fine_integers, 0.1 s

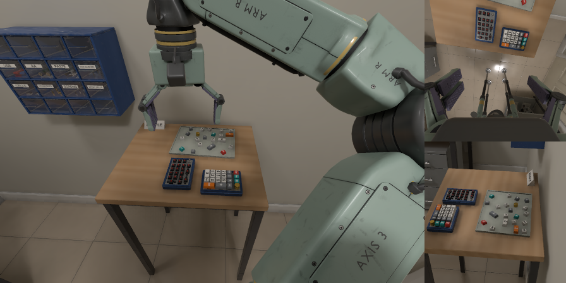R 570 17 300, 0 0 -100, 0 -100 0, 120. Base. Camera 242 -8 510, 78 -7 -62, -10 -100 0
57042,1707,30016,-31414,-2,-4,11997,0,0,0

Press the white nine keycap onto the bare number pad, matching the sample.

57042,1707,30016,-31414,-2,-4,11997,0,0,0
